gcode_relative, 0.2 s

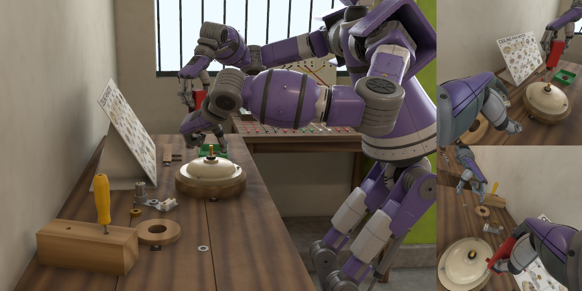R 536 -15 241, -4 6 -100, 76 65 0, 35, tips 25 14 124, 22 64 126, 6 63 124, -10 43 55. L 517 259 188, -25 -43 -87, -88 48 1, 48, tips 15 -4 124, 15 -89 125, 6 -43 74, -10 -40 66. Base. Camera 574 1307 509, -8 -95 -29, -100 8 1

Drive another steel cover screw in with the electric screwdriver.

T1 G91 G1 X0.8 Y-0.6 Z1.1 A0.0 B-0.1 C-5.3 S19.9
T1 M100 (thumb) -2.0 0.2 1.0
T1 M100 (index) 0.3 -1.0 0.1
